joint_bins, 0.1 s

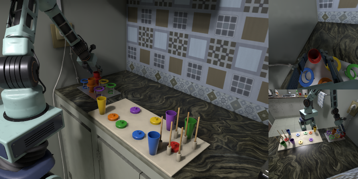R joints -38 38 -28 116 -36 -19 47, 637 157 102, 67 17 -72, 25 -97 0, 56. Torso joints 390. Base. Camera -378 -642 560, 81 41 -42, 46 -89 2

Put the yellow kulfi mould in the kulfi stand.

129 126 129 128 127 130 128 104 128 128 128 128
